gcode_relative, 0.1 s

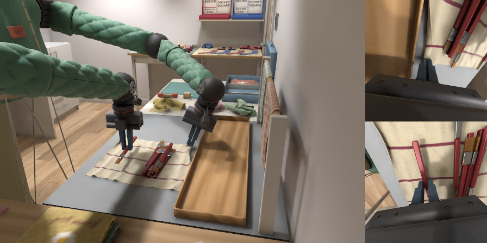R 582 -205 45, 0 0 -100, 100 -5 0, 11. L 790 -115 27, -34 3 -94, -94 10 34, 2. Base. Camera 875 -1063 494, -11 92 -38, 99 12 -1

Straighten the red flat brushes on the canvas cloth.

T1 G91 G1 X11.9 Y-2.5 Z1.9 A0.1 B0.1 C-0.7 S8.6
T2 G91 G1 X0.0 Y0.0 Z0.0 A0.0 B0.0 C0.0 S5.5
